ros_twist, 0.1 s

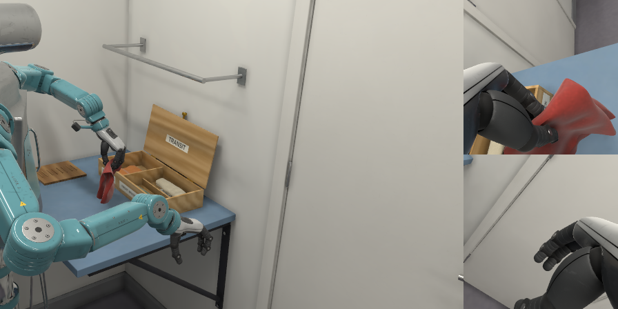R 515 -299 962, 16 6 -99, 94 31 17, 52, tips 15 13 124, 21 80 125, 4 80 125. L 373 239 988, -9 5 -99, -86 51 10, 0, tips 14 -35 125, 19 -51 125, 5 -50 127. Base. Camera 191 -1362 1675, 34 87 -36, 94 -33 9

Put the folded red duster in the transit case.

right_twist: {linear: {x: 0.000, y: 0.000, z: 0.000}, angular: {x: 0.00, y: 0.00, z: 0.00}}
right_gripper: {position: 0.052}
right_thumb: {thumb_x: 0.000, thumb_y: 0.000, thumb_z: 0.000}
right_index: {index_x: 0.000, index_y: 0.000, index_z: 0.000}
right_middle: {middle_x: 0.000, middle_y: 0.000, middle_z: 0.000}
left_twist: {linear: {x: 0.015, y: 0.078, z: 0.005}, angular: {x: 0.00, y: 0.00, z: 0.23}}
left_gripper: {position: 0.000}
left_thumb: {thumb_x: 0.000, thumb_y: 0.000, thumb_z: 0.000}
left_index: {index_x: 0.000, index_y: 0.000, index_z: 0.000}
left_middle: {middle_x: 0.000, middle_y: 0.000, middle_z: 0.000}
cmd_vel: {linear: {x: 0.000, y: 0.000}, angular: {z: 0.00}}
